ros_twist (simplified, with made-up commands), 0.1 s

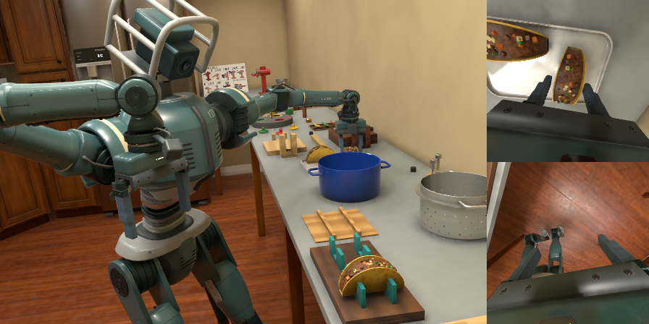R 320 -302 258, 0 -1 -100, 0 -100 1, 110. L 167 785 58, 1 0 -100, 80 60 0, 60. Base. Camera 860 -709 543, -61 73 -29, 78 62 -10

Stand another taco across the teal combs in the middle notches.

right_twist: {linear: {x: 0.000, y: 0.000, z: 0.000}, angular: {x: 0.00, y: 0.00, z: 0.00}}
right_gripper: {position: 0.110}
left_twist: {linear: {x: -0.003, y: 0.000, z: -0.002}, angular: {x: 0.00, y: 0.00, z: 0.00}}
left_gripper: {position: 0.056}
cmd_vel: {linear: {x: 0.000, y: 0.000}, angular: {z: 0.00}}
